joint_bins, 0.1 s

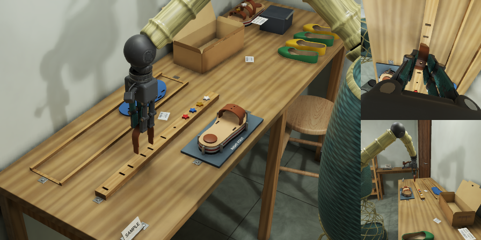R joints 130 12 49 100 -51 -59 -13, 707 62 156, 1 0 -100, 97 -25 1, 23. Torso joints 557. Base. Camera 40 1175 1080, 36 -73 -58, -90 -44 0

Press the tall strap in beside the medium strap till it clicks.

136 131 122 136 131 133 146 31 128 128 128 128
